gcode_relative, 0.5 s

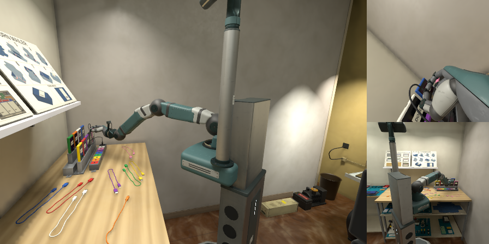R 888 250 186, 62 78 -1, 78 -62 1, 0, tips 19 37 106, 21 59 109, 6 45 62. Base. Camera -344 781 501, 61 -77 -20, -78 -62 3

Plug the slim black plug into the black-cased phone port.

G91 G1 X-6.6 Y-3.2 Z0.1 A-2.0 B-5.4 C-0.3 S0.0
